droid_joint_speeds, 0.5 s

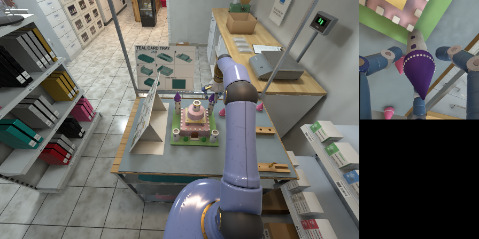R joints 3 53 0 54 3 69 -5, 688 -27 157, 7 4 -100, 100 0 7, 54, tips 0 -35 146, 30 17 146, -30 17 146. Torso joints 586. Base. Camera 17 153 756, 64 2 -77, 3 -100 0

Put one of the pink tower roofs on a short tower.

[0.01, -0.05, 0.00, -0.24, 0.00, 0.30, 0.01, 0.60, 0.000, -0.004, 0.000, 0.004, 0.004, 0.000, -0.004, 0.002, 0.000, 0.000, 0.000, 0.000, 0.000]
